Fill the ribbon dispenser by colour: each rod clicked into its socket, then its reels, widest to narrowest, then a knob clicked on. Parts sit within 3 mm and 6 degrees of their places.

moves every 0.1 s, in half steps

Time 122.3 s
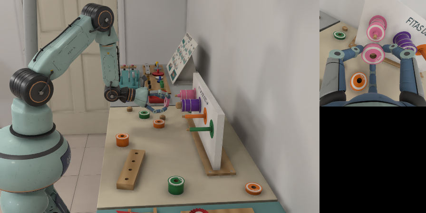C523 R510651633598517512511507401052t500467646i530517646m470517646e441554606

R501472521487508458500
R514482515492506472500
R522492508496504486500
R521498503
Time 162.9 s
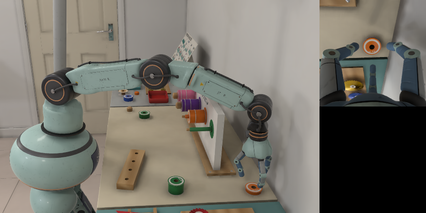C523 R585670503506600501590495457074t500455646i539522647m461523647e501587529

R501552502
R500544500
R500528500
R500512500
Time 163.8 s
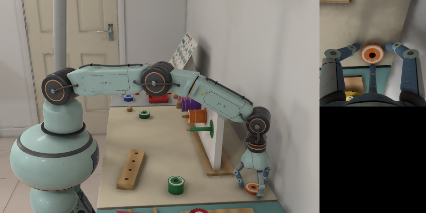C523 R585680503506600501590495457067t500459647i536521647m463521647e502592528

Rt500505500i495497500m504498500
Rt500505500i495497500m504498500
Rt500505500i495497500m504498500
Rt500505500i495497500m504497500
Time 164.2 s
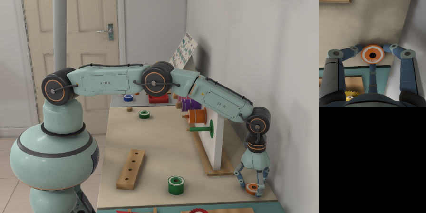C523 R585680503506600501590495457056t500465647i531518647m468519647e502592528

Rt500501500i499499500m501499500
Rt500504499i494496498m506497499
Rt500509497i488493495m512493496
Rt500513496i484491494m517491494
hold
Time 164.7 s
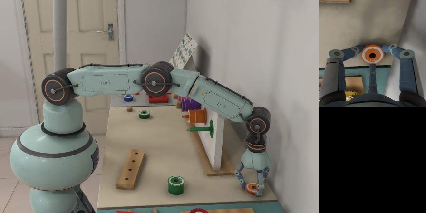C523 R585680503506600501590495457053t500466646i529516646m469518646e502592528

hold
R500488500m515491495
R497476499500504500500
R486470500501512502500
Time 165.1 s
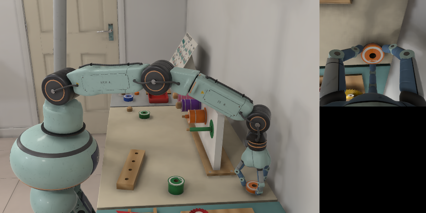C523 R585677503506600500590494456052t500467646i529516646m469518646e502590529

R473470503505522504500
R462468503508528505500
R454468503508532505500
R450470504506534506500
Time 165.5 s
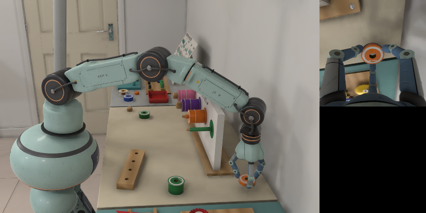C523 R577671503504600504580499439052t500467646i529516646m469518646e498578528

R447472503507536507500
R444472505507536507500
R439470506508534505500
R435468506508534505500
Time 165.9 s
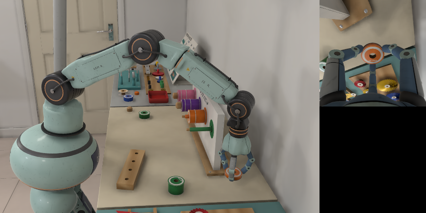C523 R565665504502600508560505421052t500467646i529516646m469518646e491564528

R431464507506534506500
R422458508504534507500
R416454509504532507500i484493495
R412450514502526503500
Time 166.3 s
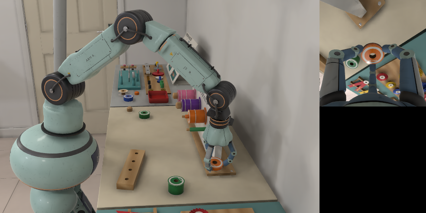C523 R548656506501599512538510408052t500467646i529516646m469518646e481548530

R412448518499518503500
R412448526495512503500
R411450528492508503500
R412456533491504504500
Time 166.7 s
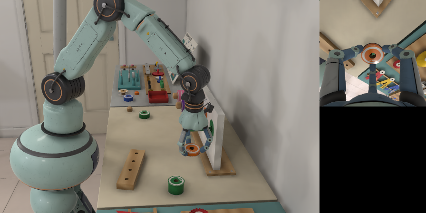C523 R528645511502600508528507404052t500467646i529517646m469518646e464532537

R412462537489502505500
R418466536491500504500
R432468532492500503500
R454474520495500503500
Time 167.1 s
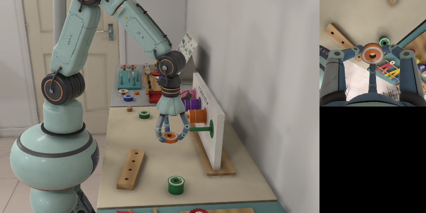C523 R511637518501600501526501403052t500467646i529517646m469518646e448522546

R478480510
R493488504499500503500
hold
hold
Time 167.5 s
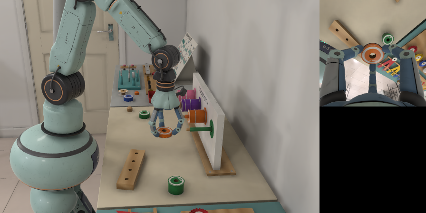C523 R508634519500600500526500403052t500467646i529517646m469518646e444520548

hold
hold
B499503500
B499507500
B499512500
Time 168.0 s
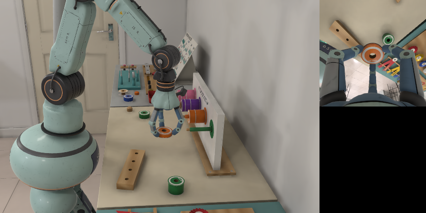C523 R507635520500600500526500403052t500467646i529517646m469518646e444520549

B498517500
B498522500
B497526500
B497530500
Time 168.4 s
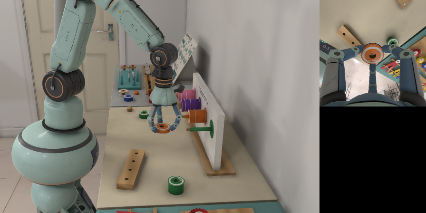C523 R506635529500600500526500403052t500467646i529517646m469518646e442520558

B497532500
R500500500 B497534500
B496536500
B496537500
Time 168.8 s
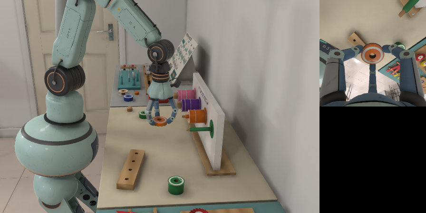C523 R503635544500600500526500403052t500467646i529517646m469518646e440520573

B496537500
B496536500
B496534500
B497532500
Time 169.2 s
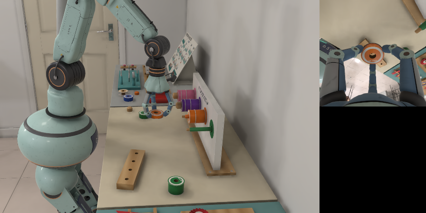C523 R500635560500600500526500403052t500467646i529517646m469518646e437520588

Ri485493495 B497530500
B497526500
B497522500
B498518500
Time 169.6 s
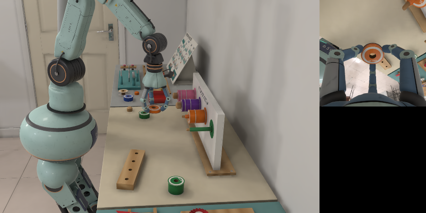C523 R498635572500600500526500403052t500467646i529517646m469518646e435520600

B499513500
B499508500
hold
hold
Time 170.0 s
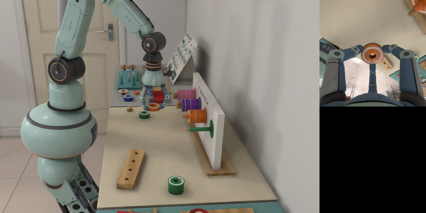C523 R497635575500600500526500403052t500467646i529517646m469518646e434520604

hold
hold
hold
hold
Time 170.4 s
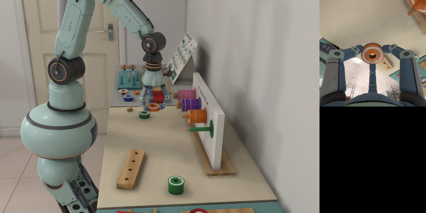C523 R497635575500600500526500403052t500467646i529517646m469518646e434520604

hold
R505500497494496494500
R511502491487492487500
R519520481474486474500
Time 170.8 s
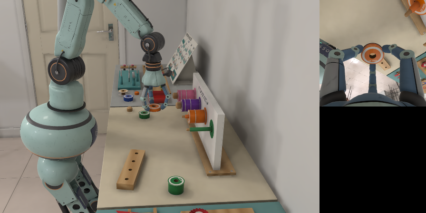C523 R498635574504600495528494404052t500467646i529517646m469518646e433520605

R528538473466480462500
R531538475469478456500
R530532476476478456500
R528530477482478454500
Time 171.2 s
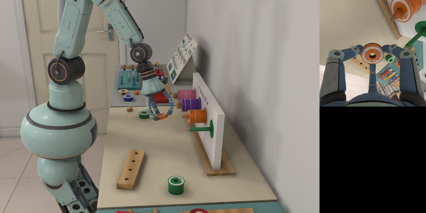C523 R506642568535591478536465413052t500467646i529517646m469518646e432520605

R529532482493476445500
R527534487505478437500
R522534493521484437500
R516530492529492438500
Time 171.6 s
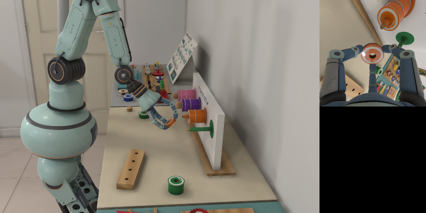C523 R513648566573568488530453417052t500467646i529517646m469518646e443526594

R512524500538498440500
R508516509541502442500
R502506518544506443500i486494496m516491495
R498498523544508446500
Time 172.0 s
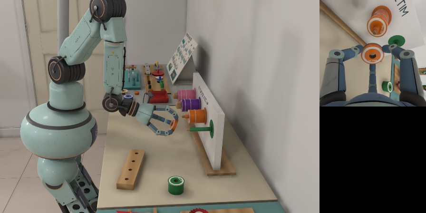C523 R515651568594533503513472405052t500467646i529517646m469518646e458543573

R494492528543508449500
R495488529537506455500
R503488527528504466500
R514492517518502479500
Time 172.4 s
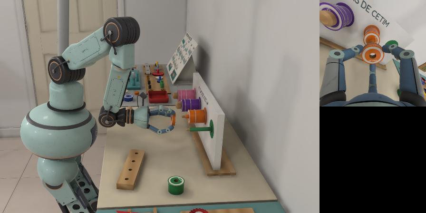C523 R515647574600502503503496400052t500467646i529517646m469518646e470561565

R518498510510500489500
R518500505
R510500501
hold
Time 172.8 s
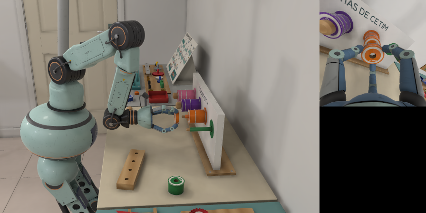C523 R518647575600497503503500400052t500467646i529517646m469518646e473564567

hold
hold
hold
R512500500
R522498500
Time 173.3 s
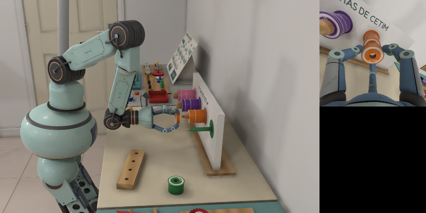C523 R520647575600497503503500400052t500467646i529517646m469518646e473564568

R529498500
R530500502
R530500502
R529498500
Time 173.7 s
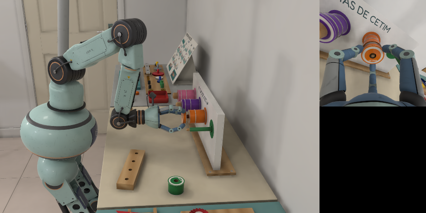C523 R526646576600497503503500400052t500467646i529517646m469518646e475563572

R524500501
R516500502
R507500500
hold
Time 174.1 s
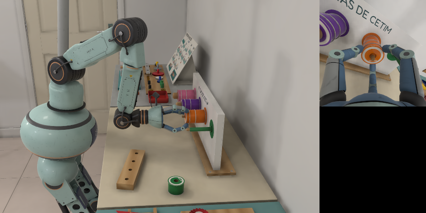C523 R529646576600497503503500400052t500467646i529517646m469518646e475562574

hold
Rt500509497i489495497m512494496
R500500500t500503499i496498499m504498499
Rt500499500i501500500m499500500
Rt500497500i503501500m498501500
R497500499t500495500i504502500m496502500
R494502499t500491500i508504500m494504500
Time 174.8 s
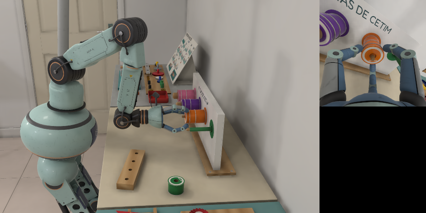C523 R529646576600497503503500400059t500464646i531518646m466520646e475562574

R483500499t500493500i506503500m495503500
R469500496m499501500
R467502493495502503500
R475506487491502508500
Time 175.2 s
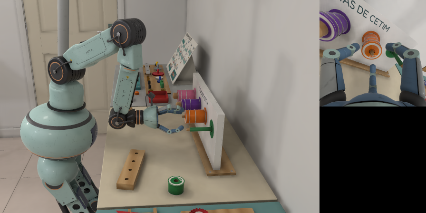C523 R523647575600498503503499400070t500457646i537521646m462522646e474562571

R484508482485500517500
R488512477480500525500
R489512476477500527500
R491510479475498528500
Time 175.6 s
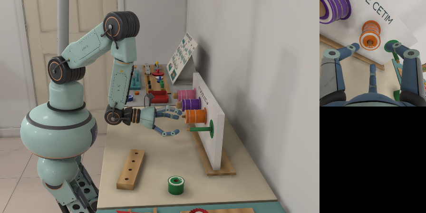C523 R520649570599514501503485401070t500457646i537521646m463522646e467555569

R491508482473498529500
R489506486475496528500
R489506490475494528500
R487504491475494528500
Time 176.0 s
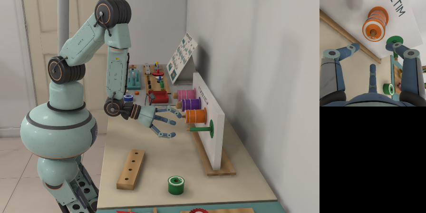C523 R518652567594534500511467406070t500457646i537521646m463522646e460544574

R485502495475492528500
R486500500474490526500
R487498501476490525500
R486494504476488525500
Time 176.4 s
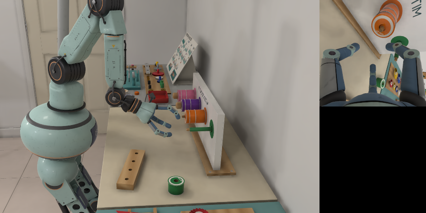C523 R515652566586551497525453415070t500457646i537521646m463522646e453535581

R485492507476486525500
R488490510476486525500
R489490512475486523500
R490488514475484523500
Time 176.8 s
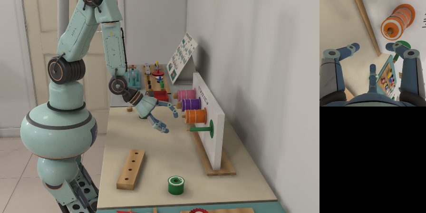C523 R512651568576565494542444429070t500457646i537521646m463522646e445528590

R492484517476482522500
R494480520475480521500
R496478524475480521500
R501476528477480520500
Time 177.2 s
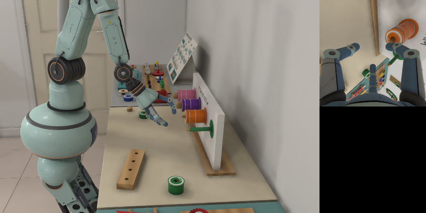C523 R510647572566575491561440448070t500457646i537521646m463522646e437522599

R506472532477478520500
R509470537476478518500
R518464546476476515500
R524460556478474514500
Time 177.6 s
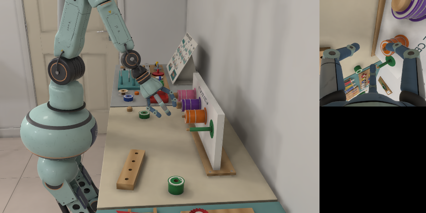C523 R512641581558581487575441471070t500457646i537521646m463522646e430519607

R532456565480474513500
R541454576481476512500
R547454584485478510500
R549456587490482506500
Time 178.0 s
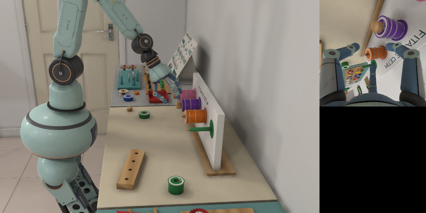C523 R520630596553583485584446493070t500457646i537521646m463522646e425517612

R550460589495486503500
R548464590498488504500
R549466592499492503500
R551470593503496501500
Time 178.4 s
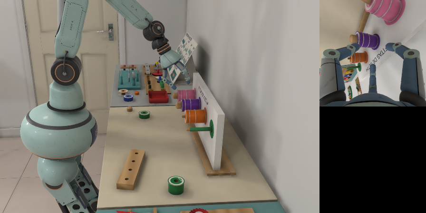C523 R530622616552585487585448502070t500457646i537521646m463522646e428518615

R549474595506500501500
R547478596508502502500
R546484597509504503500
R546488597512508504500
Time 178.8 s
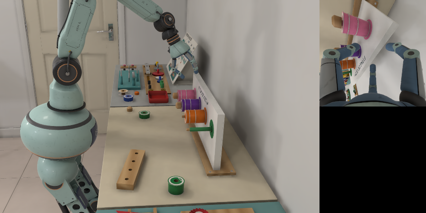C523 R540617638550586490587450498070t500457646i537521646m463522646e437521621

R545496600513512506500
R541502593513514506500
R525502558508510502500
hold
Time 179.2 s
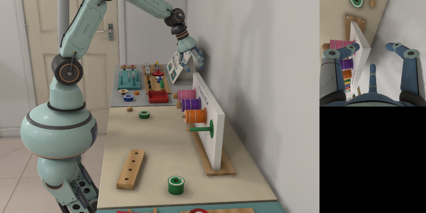C523 R548616656545589492588454486070t500457646i537521646m463522646e447527628

R500498500
hold
R503502505503502501500
R519510540508512505500
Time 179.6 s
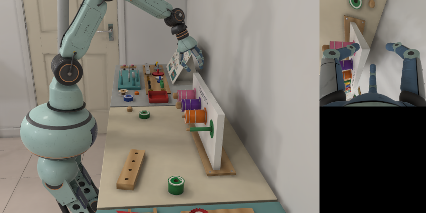C523 R548616657546589493587454485070t500457646i537521646m463522646e447527628

R535518577513522509500
R542530587515528512500
R538536578515530512500
R532540565515530512500
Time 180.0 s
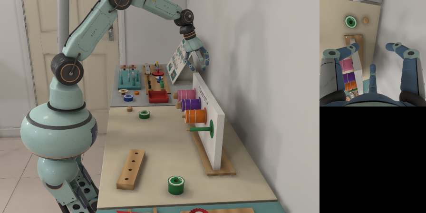C523 R556622673537593494586464464070t500457646i537521646m463522646e460538638

R527544554515532512500
R525548543514532510500
R524552534512532511500
R522554524511532514500
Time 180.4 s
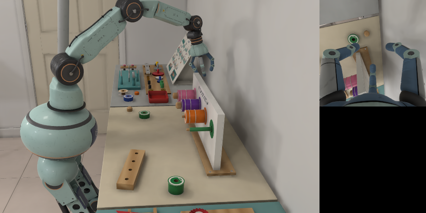C523 R561632683526596496577476440070t500457646i537521646m463522646e471552646

R521556518511532514500
R518558510509534513500
R514560503507534515500
R514560496507532515500
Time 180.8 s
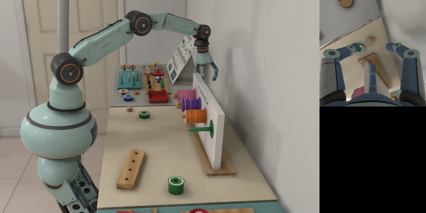C523 R565645686514599497561489422070t500457646i537521646m463522646e480568649

R514560489506532513500
R511562484506532513500
R507560481506530513500
R504552481504524509500
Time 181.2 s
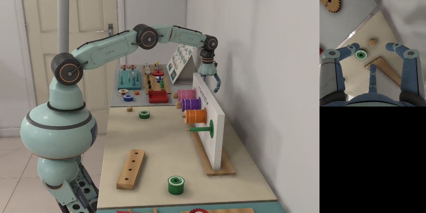C523 R567658683503600499541498409070t500457646i537521646m463522646e487583648

R502544484503518508500
R502532492
R502522496
R500512500
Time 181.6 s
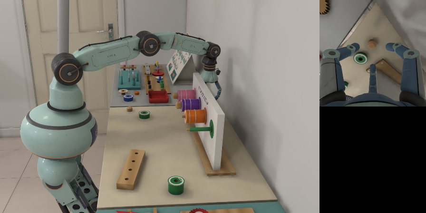C523 R567666681500600500534500406070t500457646i537521646m463522646e489589647

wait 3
R500500500
hold
hold
R500516500t500511500i491495500m510494500
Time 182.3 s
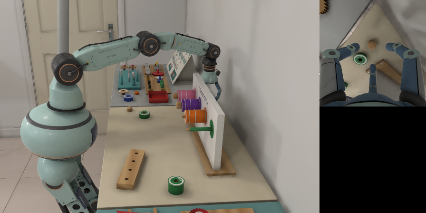C523 R567666681500600500534500406070t500457646i537521646m463522646e489589647

R499534503t500503500i496498499m504497499
R498548504t500503500i497498500m503498500
R498550504t500504500i496498500m504498500
R498540501t500504501m503498501
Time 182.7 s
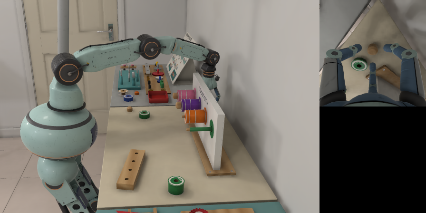C523 R567675681500600500534500406057t500463646i532518646m468518646e489593648

R500526500t500504500m504498500
R500512500i497498499m503498499
R500504500t500508498i491495497m510494497
Rt500503499i497498499m503498499
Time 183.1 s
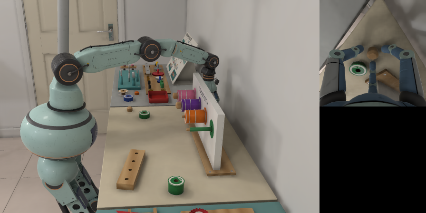C523 R567679682500600500534500406045t500468646i526515645m474515646e490595648

Rt500506498i493496498m507496498
Rt500502501i500500502m501499502
Ri500500502
Rt500501502i500500502m501499502
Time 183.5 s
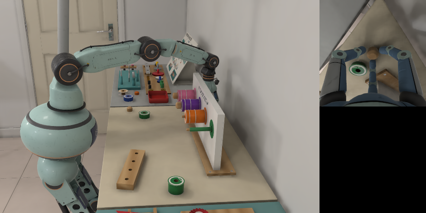C523 R567679682500600500534500406037t500473646i523513646m478512647e490595648

Rt500503501i497498501m504498501
Rt500504500i496498500m505498500
Rt500505500i496497500m505497500
Rt500505500i495497500m505497500
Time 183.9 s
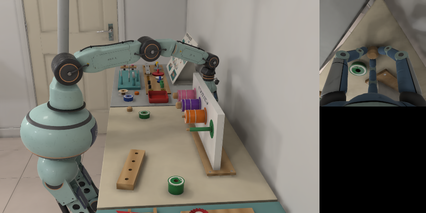C523 R567679682500600500534500406027t500477647i520511647m483510647e490595648

Rt500505500m505497500
Rt500504498i495497498m505497497
Rt500509495i488493493m513493492
Rt500514493i481490489m519489488
Rt500515493i481490489
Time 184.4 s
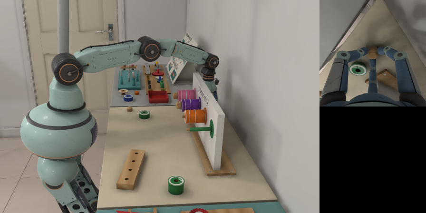C523 R567679682500600500534500406024t500479646i518510646m485509646e490595648

hold
hold
R499486503
R494468506504502502500
